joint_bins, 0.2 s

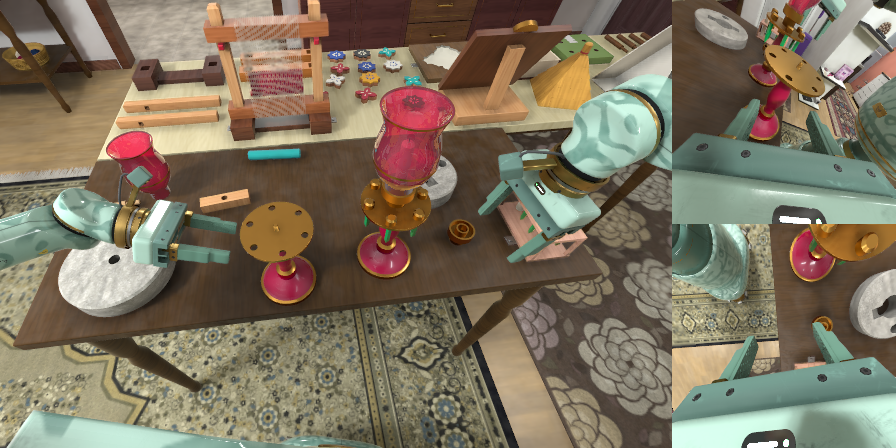R joints 92 53 -95 109 -113 86 -85, 457 -213 189, 1 21 -98, 91 40 10, 77. L joints 35 68 -58 98 -45 59 -103, 410 226 151, 13 -94 -31, -93 -22 30, 66. Torso joints 347. Base. Camera 136 9 599, 59 7 -80, 12 -99 0

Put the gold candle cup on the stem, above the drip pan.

121 116 126 90 127 128 139 179 109 102 139 99 138 145 56 153 128 128 128 128
